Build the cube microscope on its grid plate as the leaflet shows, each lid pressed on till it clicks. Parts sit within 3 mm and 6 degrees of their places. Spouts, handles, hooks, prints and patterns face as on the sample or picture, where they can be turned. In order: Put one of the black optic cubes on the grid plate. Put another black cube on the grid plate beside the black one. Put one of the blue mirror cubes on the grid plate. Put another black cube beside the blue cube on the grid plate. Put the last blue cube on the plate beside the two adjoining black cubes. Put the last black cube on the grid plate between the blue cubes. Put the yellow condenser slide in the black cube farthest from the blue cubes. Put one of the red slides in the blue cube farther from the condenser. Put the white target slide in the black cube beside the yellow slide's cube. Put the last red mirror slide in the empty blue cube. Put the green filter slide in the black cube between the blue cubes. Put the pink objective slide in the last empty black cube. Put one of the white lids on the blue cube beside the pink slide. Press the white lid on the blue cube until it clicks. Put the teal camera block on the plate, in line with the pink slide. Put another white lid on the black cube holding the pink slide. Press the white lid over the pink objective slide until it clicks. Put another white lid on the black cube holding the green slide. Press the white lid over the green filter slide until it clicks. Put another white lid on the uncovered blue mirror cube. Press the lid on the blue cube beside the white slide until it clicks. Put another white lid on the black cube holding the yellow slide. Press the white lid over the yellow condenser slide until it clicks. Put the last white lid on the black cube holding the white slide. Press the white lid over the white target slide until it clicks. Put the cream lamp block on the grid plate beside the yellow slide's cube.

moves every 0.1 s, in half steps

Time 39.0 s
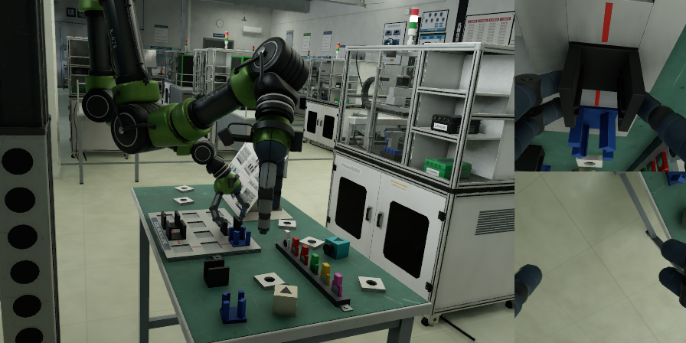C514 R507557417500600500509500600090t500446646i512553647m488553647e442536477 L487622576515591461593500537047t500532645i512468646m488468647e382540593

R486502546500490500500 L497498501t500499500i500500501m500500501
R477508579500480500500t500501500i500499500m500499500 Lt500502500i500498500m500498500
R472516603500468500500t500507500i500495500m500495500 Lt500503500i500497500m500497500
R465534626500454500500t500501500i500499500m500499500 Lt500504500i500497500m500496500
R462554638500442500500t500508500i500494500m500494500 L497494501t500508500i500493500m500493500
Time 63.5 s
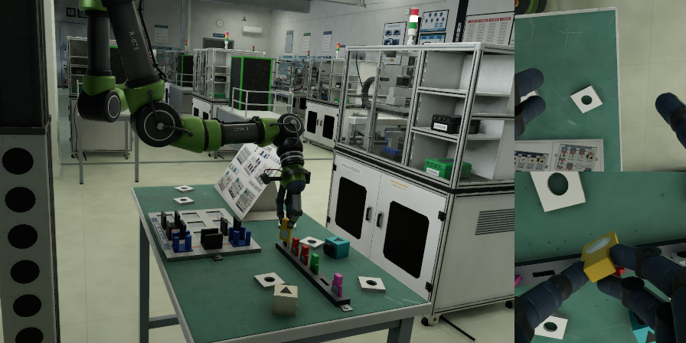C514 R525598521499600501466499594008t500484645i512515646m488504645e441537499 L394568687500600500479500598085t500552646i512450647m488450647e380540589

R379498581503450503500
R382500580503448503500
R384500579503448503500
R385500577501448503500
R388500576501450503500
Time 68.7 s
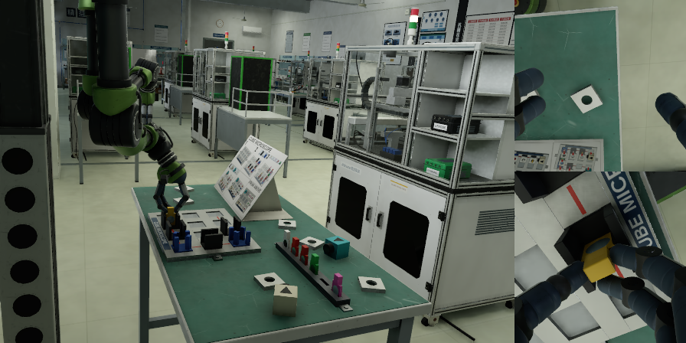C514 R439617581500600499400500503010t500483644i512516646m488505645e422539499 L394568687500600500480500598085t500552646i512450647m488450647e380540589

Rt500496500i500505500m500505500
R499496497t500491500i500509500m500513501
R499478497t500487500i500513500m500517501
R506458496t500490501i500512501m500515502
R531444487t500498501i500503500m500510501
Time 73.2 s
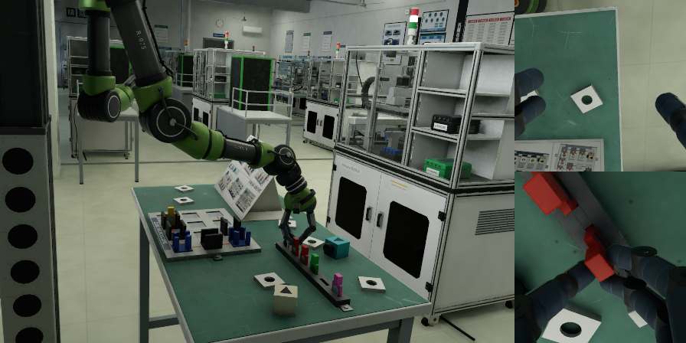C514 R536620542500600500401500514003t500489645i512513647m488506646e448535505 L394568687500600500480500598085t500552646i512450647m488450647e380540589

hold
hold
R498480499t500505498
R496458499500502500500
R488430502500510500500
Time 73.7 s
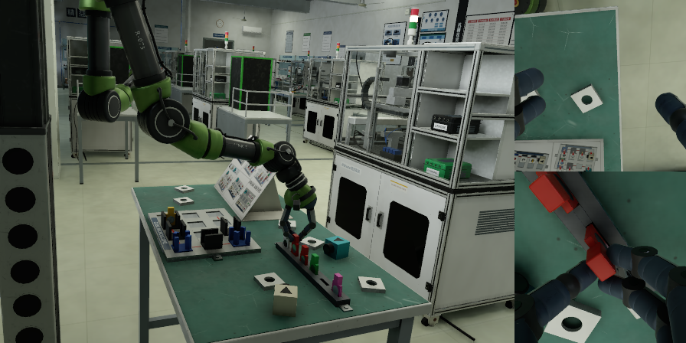C514 R536616542500600500401500514002t500490645i512513647m488505645e447535504 L394568687500600500480500598085t500552646i512450647m488450647e380540589

R475412507500522500500
R442408520499542502500
R410416531499560504500
R382436541498574506500
R367458546500580506500
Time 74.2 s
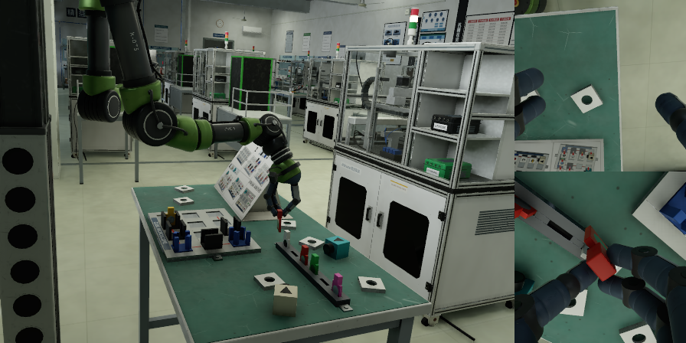C514 R521600548498600500412498547002t500490645i512513647m488505645e439537503 L394568687500600500479500598085t500552646i512450647m488450647e380540589

R367476546500578506500
R373492544500570506500
R393508537500556506500
R416526527500542504500
R447536515500526504500
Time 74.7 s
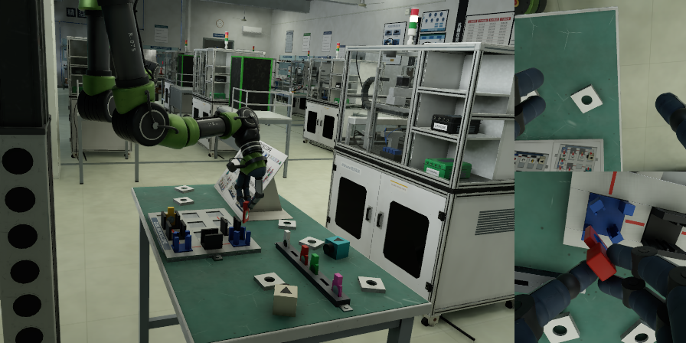C514 R499600556495600502439496579002t500490645i512513647m488505645e434538504 L394568687500600500480500598085t500552646i512450647m488450647e380540589

R472538506501514503500
R488526502
hold
hold
Rt500504499i500492497
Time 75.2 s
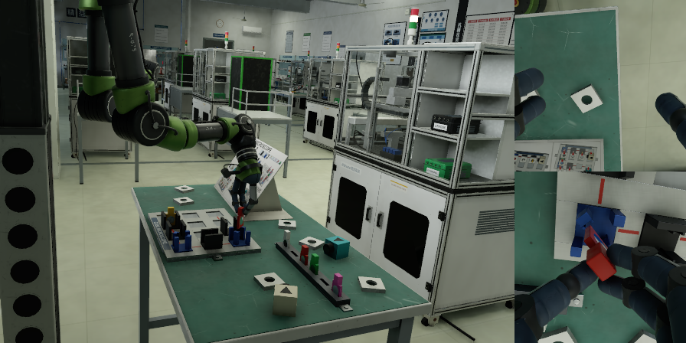C514 R497605557495600502442495581002t500490645i512513647m488505645e434538504 L394568687500600500480500598085t500552646i512450647m488450647e380540589

hold
hold
R500502496500502500500
R498504495
R498506495
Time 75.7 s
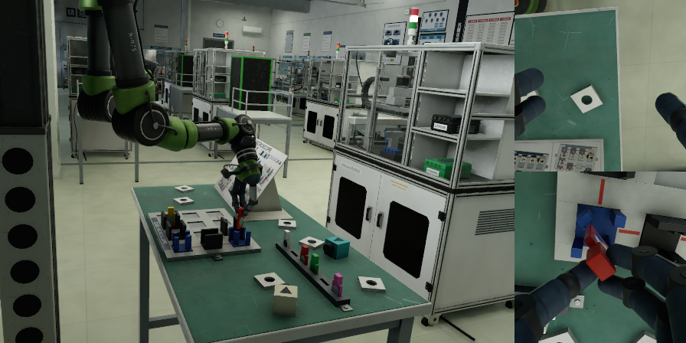C514 R497605556495600502442495582002t500490646i512513647m488505645e434538504 L394568687500600500480500598085t500552646i512450647m488450647e380540589

R499506497
R499510497
R499512497
R499512497
R499506497
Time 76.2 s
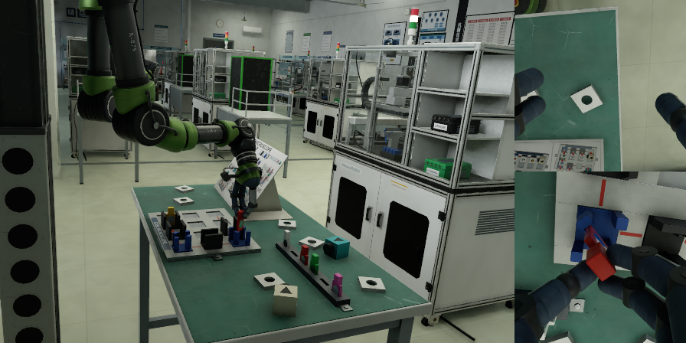C514 R497607556495600502443495582002t500490646i512513647m488505645e434538504 L394568687500600500480500598085t500552646i512450647m488450647e380540589

hold
hold
R499510497501500498500
R499520497
R498532499501498498500
R498540499
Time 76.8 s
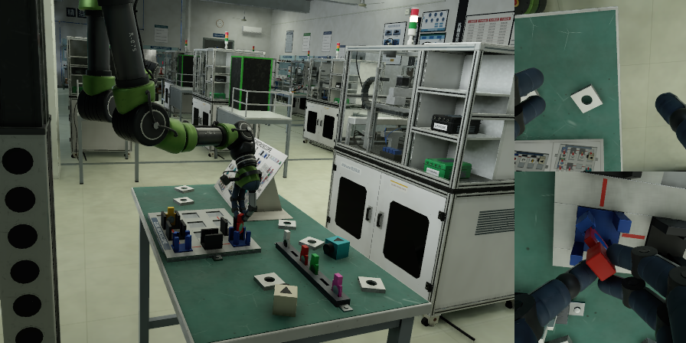C514 R497610556495600503442495582002t500490646i512513647m488505645e434538504 L394568687500600500480500598085t500552646i512450647m488450647e380540589

R498540499
R499534497501500498500
R499520497
hold
hold
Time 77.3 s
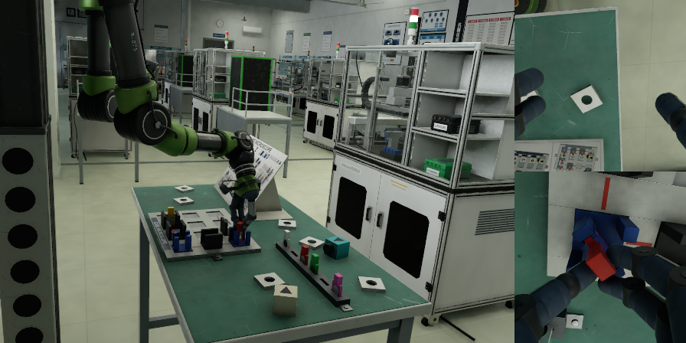C514 R497616556496600503442495581002t500490646i512513647m488505645e435538505 L394568687500600500480500598085t500552646i512450647m488450647e380540589

hold
Rt500503499i500493498
R499498497t500501499i500498499
Rt500499500i500501500m500501500
Rt500498500i500502500m500503500
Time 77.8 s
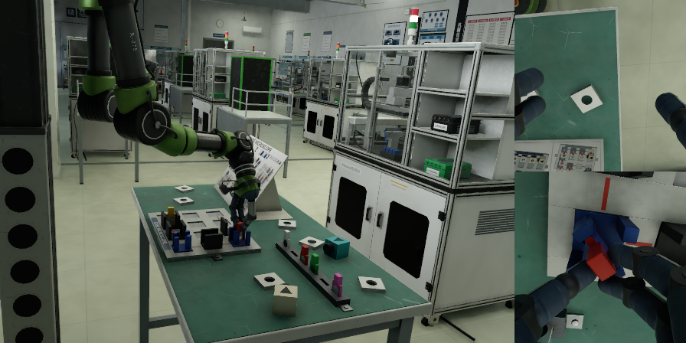C514 R497616556496600503442495581004t500489646i512514648m488505645e435538505 L394568687500600500480500598085t500552646i512450647m488450647e380540589

Rt500497500i500503500m500504500
R498496499t500495500i500504500m500505500
R498480499t500488500i500511499m500514501
R503462499500502500500t500484500i500514499m500519501
R523448496498512499500i500510499m500517501
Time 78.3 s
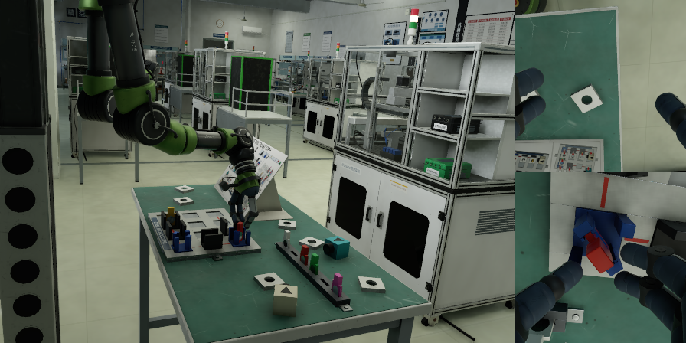C514 R497613556496600503442496582031t500475646i512526647m488521646e434538505 L394568687500600500480500598085t500552646i512450647m488450647e380540589

R546446493498524499500m500511501
R568460493498534499500
R578476493498542499500
R581490491497546497500
R582494490497546497500
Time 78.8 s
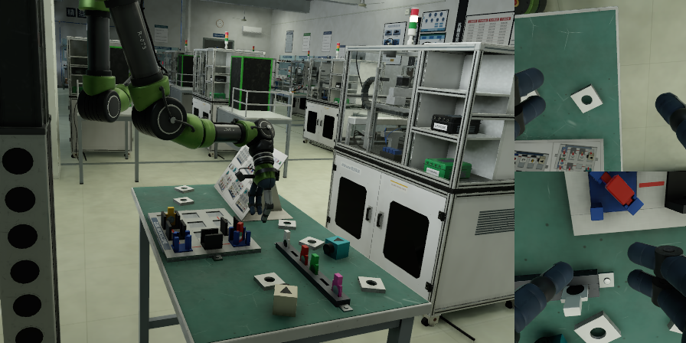C514 R511607555498600502465497594041t500470646i512529646m488528647e443535511 L394568687500600500480500598085t500552646i512450647m488450647e380540589

R580496489497546497500
R582498490496546499500
R584504490496544499500
R581512491496542499500
R566524492499532497500
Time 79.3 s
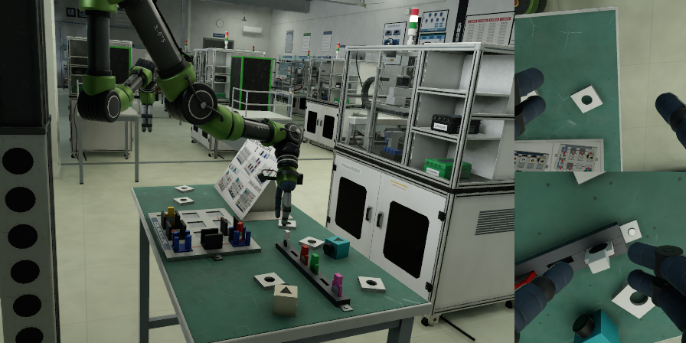C514 R528608554499600500495500600041t500470646i512529646m488528647e460526520 L394568687500600500480500598085t500552646i512450647m488450647e380540589

R542530493498522499500
R519526495500512500500
hold
R501504498501502498500
R499500497
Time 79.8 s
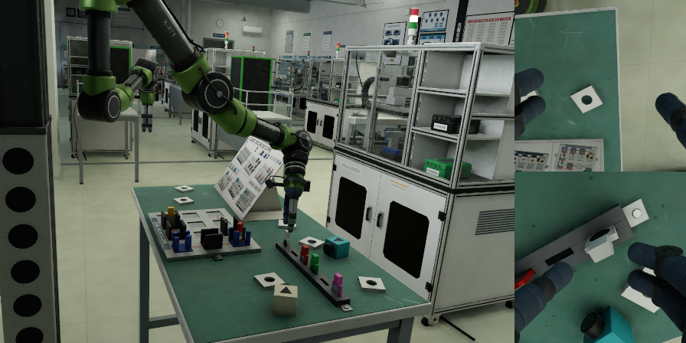C514 R532612553499600500503500600041t500470646i512529646m488528647e469519525 L394568687500600500480500598085t500552646i512450647m488450647e380540589

hold
hold
R499510497t500505500i500495500m500495500
R499522497
R499532497t500505500m500495500
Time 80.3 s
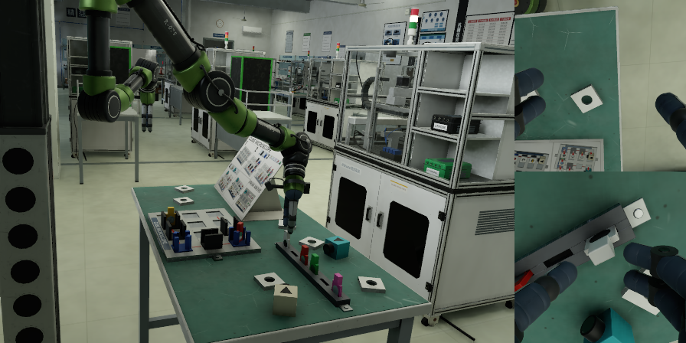C514 R532615553500600500503500600033t500474646i512525646m488524647e470518525 L394568687500600500480500598085t500552646i512450647m488450647e380540589

R499532497t500505500i500495500m500495500
R499528497t500505500i500495500m500495500
R497520497t500505500m500495500e550438537
Rt500505500i500495500m500495500e538450528
R494502498t500505500i500495500m500495500
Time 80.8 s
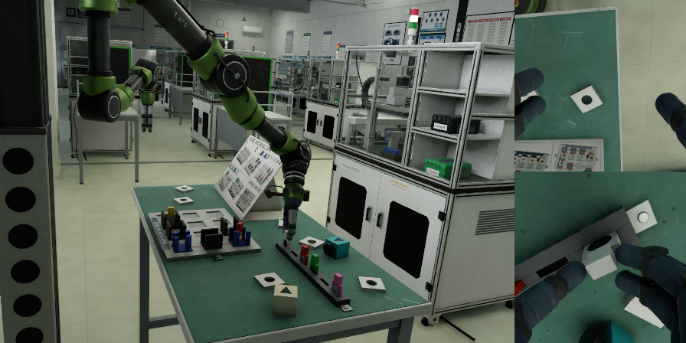C514 R532620553500600500503500600020t500482646i512519646m488518647e479508532 L394568687500600500480500598085t500552646i512450647m488450647e380540589

Rt500505500m500495500
Rt500505500i500495500m500495500
Rt500501500i500500501m500495500
Ri500500499m500495500
Rm500495500
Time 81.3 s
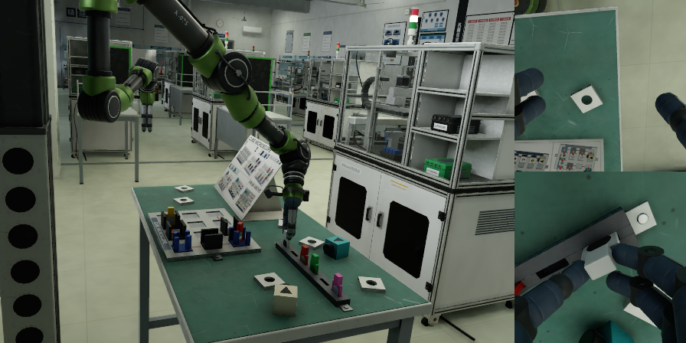C514 R532620553500600500503500600013t500484646i512517647m488511647e480507533 L394568687500600500479500598085t500552646i512450647m488450647e380540589

Rm500495500
Rm500495500
Rt500503499m500499499
Rt500506498i500497499m500498498
Ri500496499
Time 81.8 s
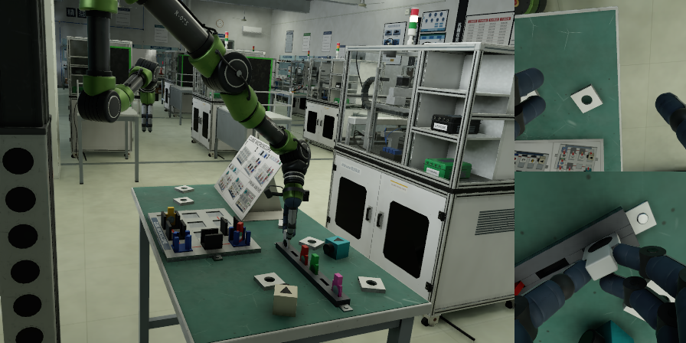C514 R532620553500600500503500600008t500486645i512518646m488506645e480507533 L394568687500600500480500598085t500552646i512450647m488450647e380540589

Ri500495499m500498499
hold
hold
R501486498i500494498e468542477
R499472497e445570459
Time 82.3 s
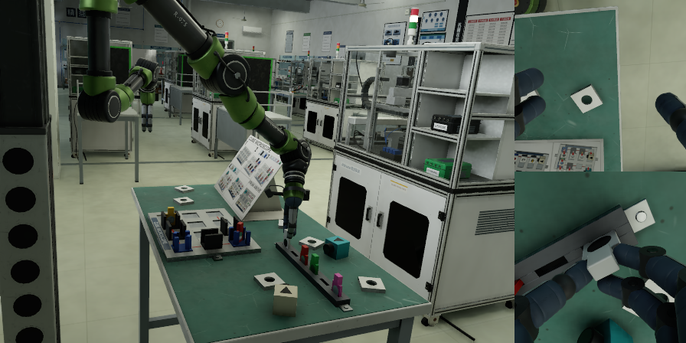C514 R532619553500600500503500600007t500487645i512518646m488504645e479508532 L394568687500600500480500598085t500552646i512450647m488450647e380540589

R495460496
R486442497500492500500
R477428497500484500500
R454420501502470501500
R419420504502456501500
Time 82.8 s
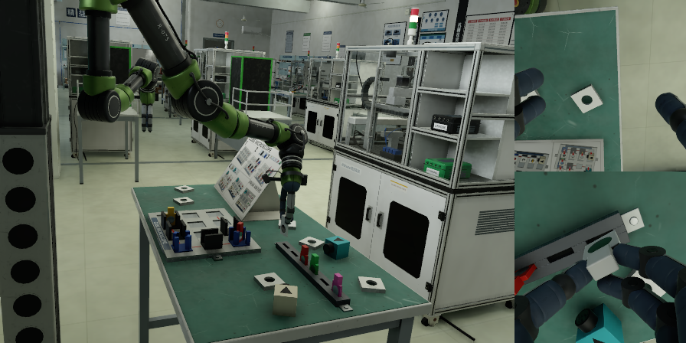C514 R528607554499600500492500600007t500487645i512518646m488504645e463524522 L394568687500600500479500598085t500552646i512450647m488450647e380540589

R383430507504440501500
R358448510502428501500
R345466509502418501500
R343482510501414503500
R343492510503410503500
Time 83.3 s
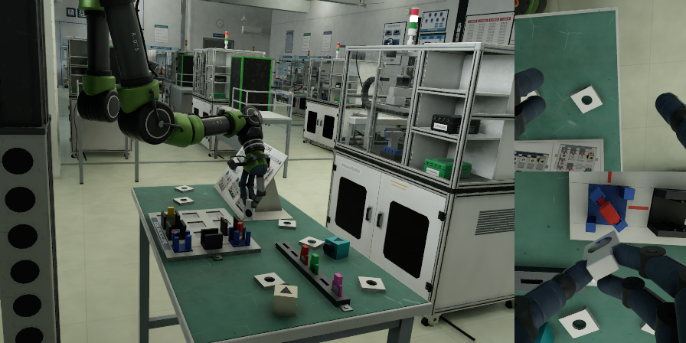C514 R500598556498600501444498583007t500487645i512518646m488504645e437537506 L394568687500600500479500598085t500552646i512450647m488450647e380540589

R345496511502410505500
R345498511502410505500
R342498512500412504500
R340500511500416504500
R345500511500424504500
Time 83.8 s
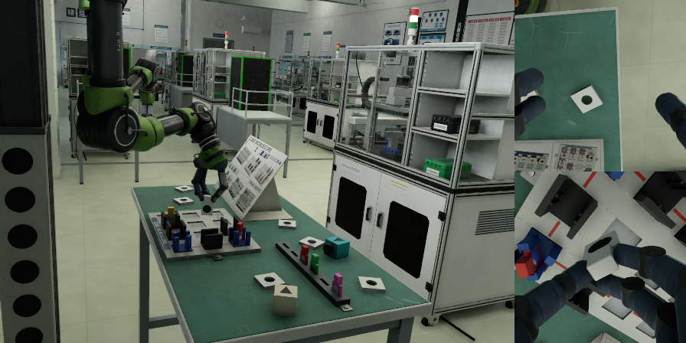C514 R468598559496600499407496535007t500487645i512518646m488504645e421540488 L394568687500600500479500598085t500552646i512450647m488450647e380540589

R358506510500436504500
R380516508500450504500
R409528507501464503500
R444538506501478503500
R471538501501488503500
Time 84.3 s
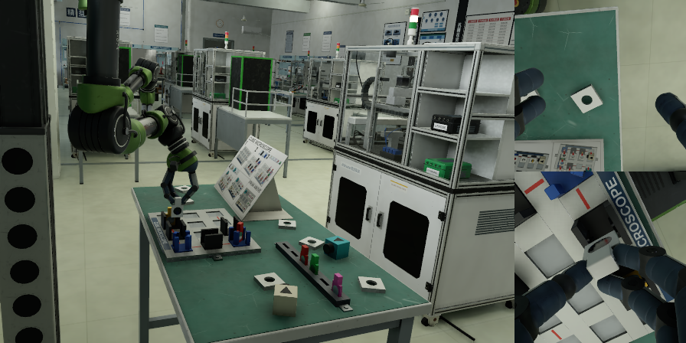C514 R448602561495600497400495506007t500487645i512518646m488504645e420539478 L394568687500600500480500598085t500552646i512450647m488450647e380540589

hold
hold
hold
hold
hold
R500504500500500496500
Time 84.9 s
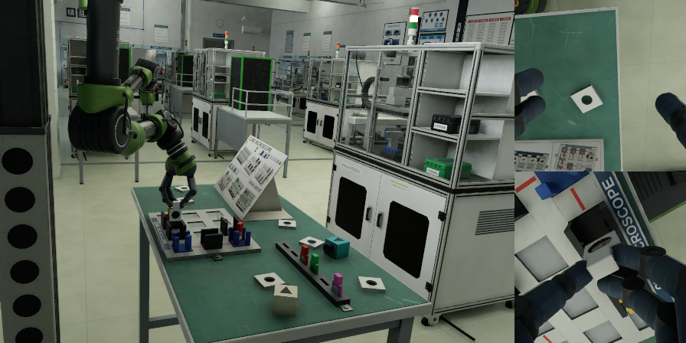C514 R447605561494600498400494505007t500487645i512518646m488504645e420539478 L394568687500600500480500598085t500552646i512450647m488450647e380540589

R501506503499500493500
R501508503
R499508502
R498512499
R499514497
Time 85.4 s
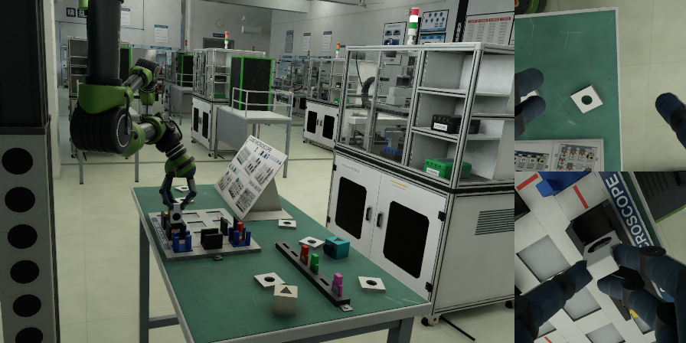C514 R447607561497600497400497505007t500487645i512518646m488504645e420539479 L394568687500600500480500598085t500552646i512450647m488450647e380540589

R499512497
hold
hold
hold
hold
R499510497501500498500
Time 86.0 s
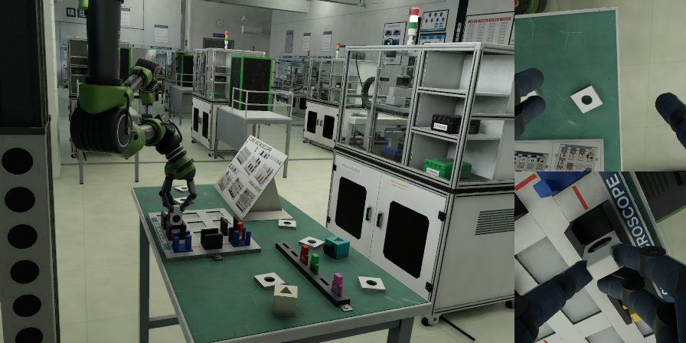C514 R447608561497600497400497505007t500487645i512518646m488504645e420539479 L394568687500600500480500598085t500552646i512450647m488450647e380540589

R499520497
R499534497
R498542499t500502499i500493497
R499540497
R498534499
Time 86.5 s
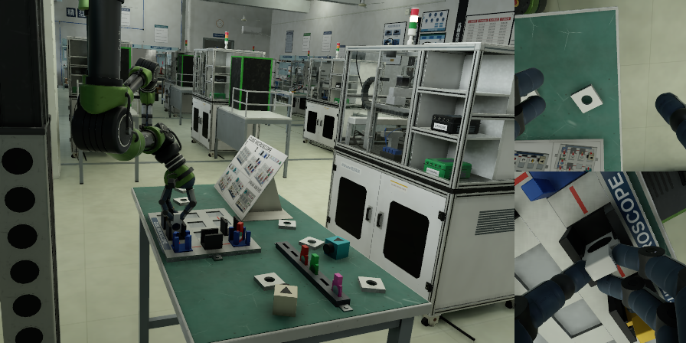C514 R447615561498600497400498505007t500486645i512517646m488504645e421539480 L394568687500600500480500598085t500552646i512450647m488450647e380540589

hold
hold
R499504497
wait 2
R499502497i500496499
R499500497t500501500i500498500
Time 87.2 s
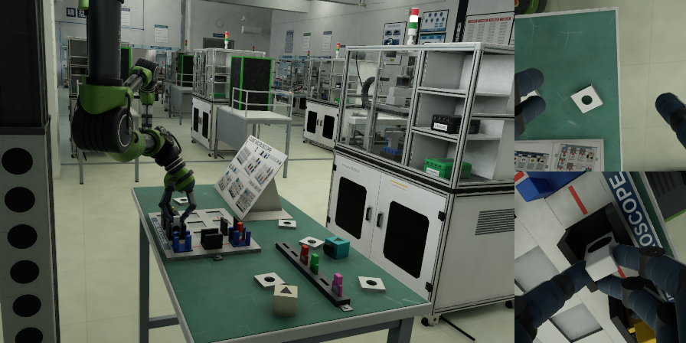C514 R447617561498600497400498505007t500486645i512517646m488504645e421539481 L394568687500600500480500598085t500552646i512450647m488450647e380540589

Rt500499500i500501500m500501500
Rt500497500i500502500m500503500
Rt500496500i500503499m500504500
R499496497t500495500i500504499m500505500
R501478498t500487501i500510500m500517501
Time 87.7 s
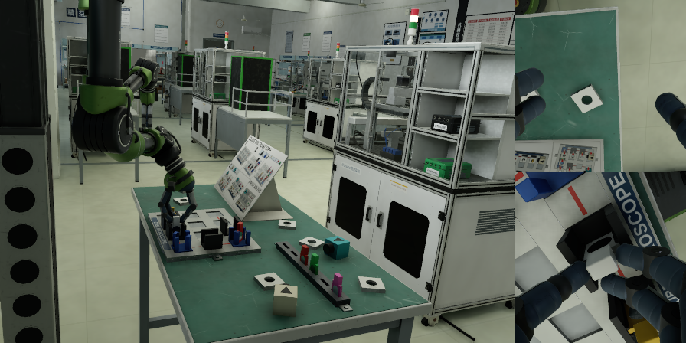C514 R447617561498600497400498505014t500483644i512520645m488508645e421539481 L394568687500600500480500598085t500552646i512450647m488450647e380540589

R505460498t500488501i500507501m500517502
R528446490t500493501i500503501
R556446479i500499501
R589460467500502500500m500503500
R612478457501502498500
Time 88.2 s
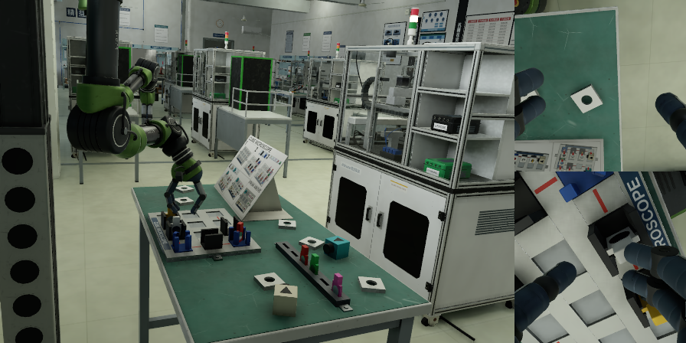C514 R455608559497600497400497505035t500473646i512526647m488524647e419539478 L394568687500600500480500598085t500552646i512450647m488450647e380540589

R626490454501504498500
R631496451501504496500
R635498453501504496500
R636500451501504496500
R636500451501504496500
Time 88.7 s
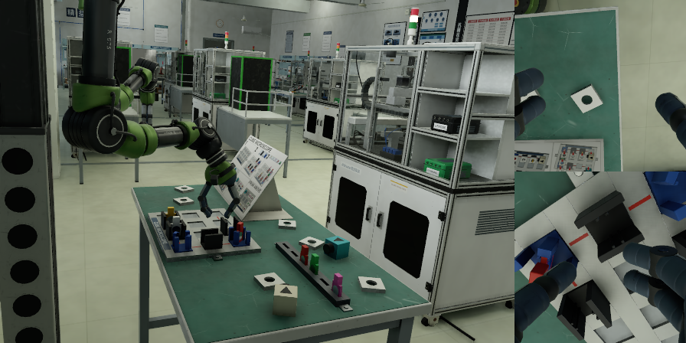C514 R481607550498600498400498507035t500473646i512525647m488525646e416539482 L394568687500600500480500598085t500552646i512450647m488450647e380540589

R634500450501504496500
R634500450501504496500
R636498451501504496500
R636498451
R636498451501504498500
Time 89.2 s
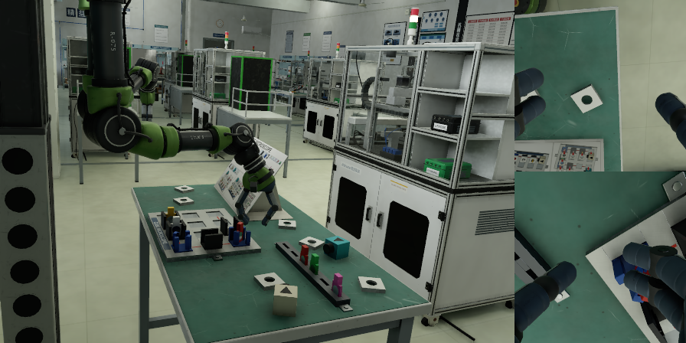C514 R508607541499600500401499510035t500473646i512525647m488525646e423540491 L394568687500600500480500598085t500552646i512450647m488450647e380540589

R634498450501504498500
R631500451501504498500
R622504454501504496500
R607510459
R579522469
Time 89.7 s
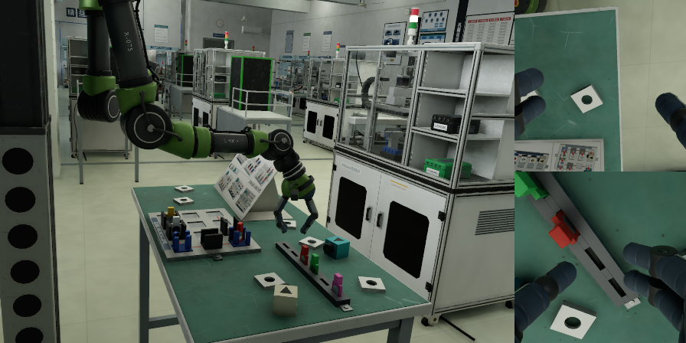C514 R534608532499600500401499513035t500473646i512525647m488525646e440538498 L394568687500600500480500598085t500552646i512450647m488450647e380540589

R549532479
R523528490
R509516495
hold
hold
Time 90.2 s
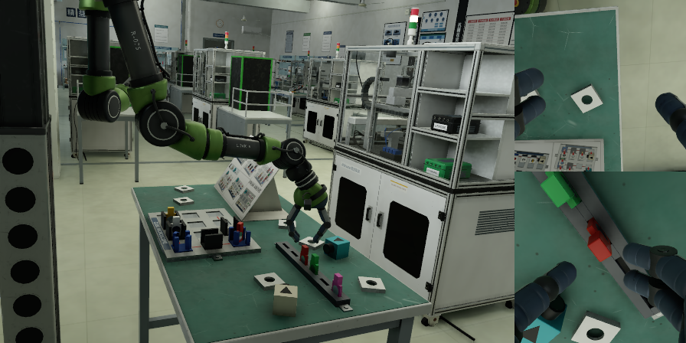C514 R541612529500600500401500513035t500473646i512525647m488525646e446536500 L394568687500600500480500598085t500552646i512450647m488450647e380540589

hold
R498510499t500505500i500496500m500496500
R498522499i500495500
R498532499500502500500t500505500i500495500m500496500
R498534499t500505500i500495500m500496500
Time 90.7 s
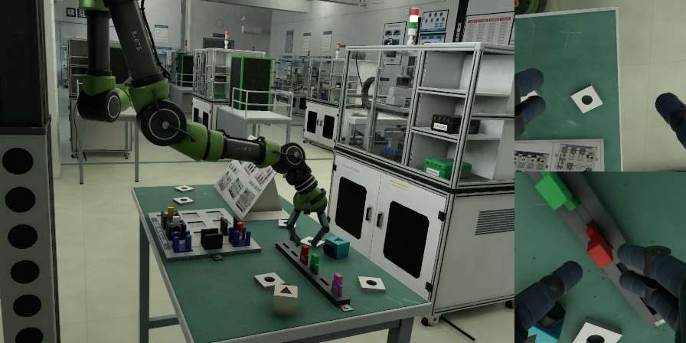C514 R541616529500600500401500513026t500478646i512521647m488521646e446536500 L394568687500600500480500598085t500552646i512450647m488450647e380540589

R498530499t500505500i500495500m500496500
R499522497t500505500i500495500m500496500
R499512497t500505500i500495500m500496500
Rt500505500i500495500m500496500
Rt500505500i500495500m500496500
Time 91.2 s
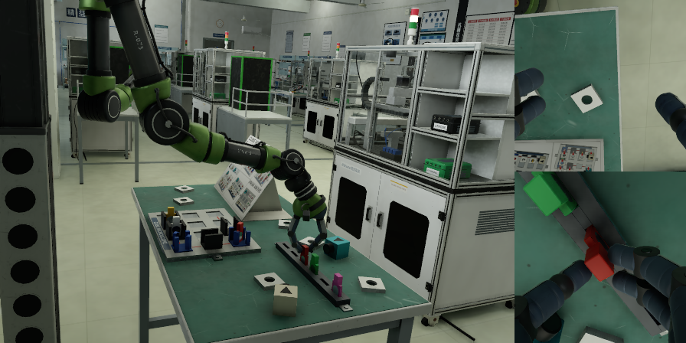C514 R541620529500600500401500514012t500486646i512514647m488516646e448535501 L394568687500600500480500598085t500552646i512450647m488450647e380540589

Rt500505500i500495500m500496500
Rt500505500i500494500m500496500
Rt500500499i500499499m500496500
Rm500495500
Rm500495500
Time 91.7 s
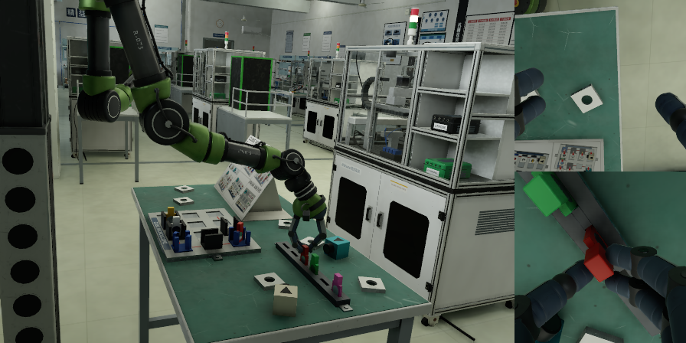C514 R541620529500600500401500514007t500487645i512513647m488510646e448535501 L394568687500600500480500598085t500552646i512450647m488450647e380540589

Rm500495500
Rm500495500
Rt500502499i500497499m500499499
Rt500505498i500495498m500498498
hold
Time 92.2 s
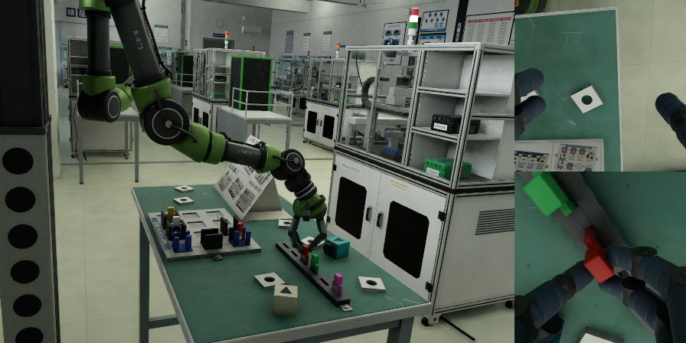C514 R541620529500600500401500514004t500488645i512512646m488505645e448535501 L394568687500600500480500598085t500552646i512450647m488450647e380540589

hold
R498480499
R498456499
R487428501500494500500
R471410503499490502500
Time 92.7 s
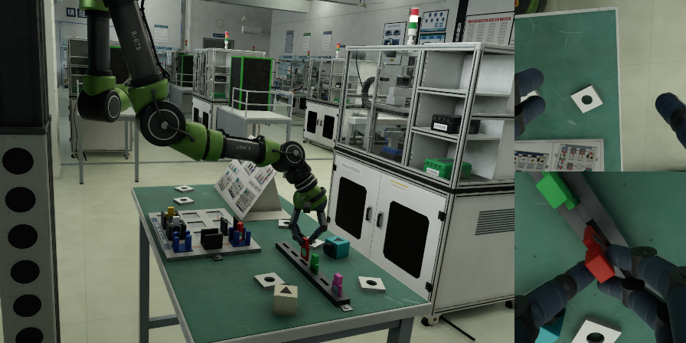C514 R540612529500600500401500512003t500488644i512512646m488504645e446536500 L394568687500600500480500598085t500552646i512450647m488450647e380540589

R439410506499482502500
R409420511499476502500
R383440513499470502500
R367458516499468504500
R360476517499464504500
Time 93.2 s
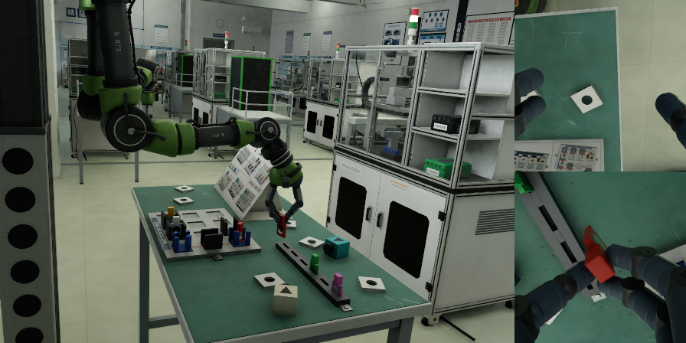C514 R521599532499600499400499495003t500488644i512512646m488504645e429539494 L394568687500600500479500598085t500552646i512450647m488450647e380540589

R360488517499462504500
R358494516499462504500
R358498516499460504500
R358500516497460503500
R358500516497462503500
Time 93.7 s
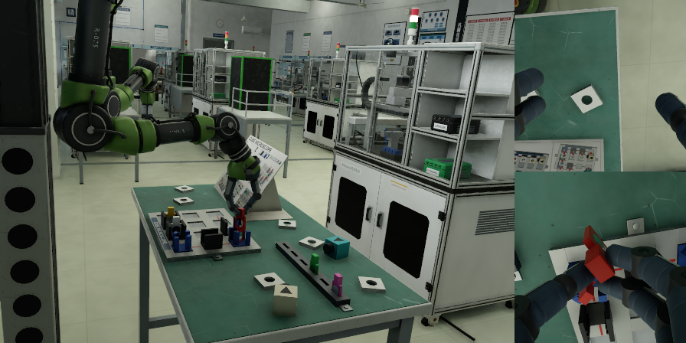C514 R492598536498600496405497468003t500488644i512512646m488504645e409538481 L394568687500600500480500598085t500552646i512450647m488450647e380540589

R358500516499462504500
R358500516499464504500
R360500517499468502500
R367502516499472502500
R384512514499478502500
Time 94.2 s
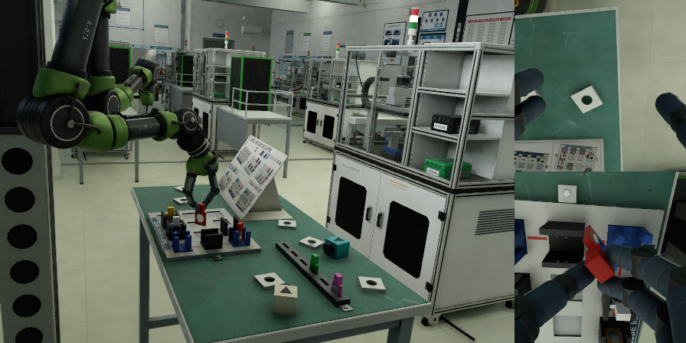C514 R464598539498600494415496447003t500488644i512512646m488504645e403534463 L394568687500600500480500598085t500552646i512450647m488450647e380540589

R407524512501482503500
R439536508501488503500
R466538504
R487528501
hold
